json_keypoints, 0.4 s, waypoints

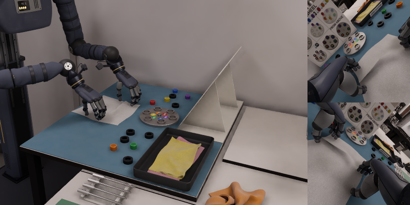R 447 20 18, 1 0 -100, 97 24 1, 55, tips 15 12 125, 21 81 125, 4 82 126, -13 83 121, -27 84 109. L 471 205 20, -5 0 -100, -100 -3 5, 55, tips 15 -12 124, 21 -82 126, 4 -82 125, -13 -83 122, -27 -84 109. Base. Camera 1391 -921 670, -51 75 -41, 82 57 2
{"right": {"points": [445.5, 20.0, 137.9, 410.1, 11.2, 17.6, 482.9, 29.4, 18.2], "thumb": [15.0, 11.8, 124.5], "index": [21.1, 81.3, 125.3], "middle": [3.7, 82.3, 125.7], "ring": [-12.6, 82.8, 121.3], "little": [-27.3, 84.4, 109.3]}, "left": {"points": [477.9, 204.9, 139.5, 433.8, 203.7, 21.7, 508.9, 206.2, 17.6], "thumb": [15.1, -12.0, 124.5], "index": [21.1, -82.3, 125.6], "middle": [4.4, -82.1, 125.1], "ring": [-12.6, -82.8, 121.6], "little": [-27.4, -84.0, 109.0]}, "base": [0.0, 0.0, 0.000]}

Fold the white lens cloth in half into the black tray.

{"right": {"points": [445.8, 19.8, 131.0, 410.2, 11.0, 10.7, 483.3, 29.2, 11.4], "thumb": [15.1, 11.2, 124.5], "index": [21.1, 81.5, 125.3], "middle": [3.7, 82.4, 125.7], "ring": [-12.6, 82.8, 121.2]}, "left": {"points": [478.8, 206.1, 134.1, 433.3, 204.4, 16.8, 508.6, 206.3, 11.9], "thumb": [15.1, -12.0, 123.7], "index": [21.1, -82.1, 125.7], "middle": [3.4, -82.2, 125.1], "little": [-27.5, -84.7, 109.2]}}
